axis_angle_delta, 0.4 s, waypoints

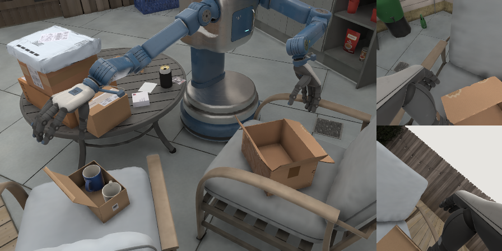R 450 -1241 829, 6 -54 -84, 25 -81 54, 136, tips 22 -16 175, 30 147 177, 5 149 178, -18 150 172, -40 148 146. L 786 -245 650, 16 -55 -82, -38 -80 46, 122, tips 21 5 176, 30 -138 178, 6 -138 178, -18 -139 173, -39 -138 151. Camera 1397 -1426 1538, -61 48 -63, 65 76 -4

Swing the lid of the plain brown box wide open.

done
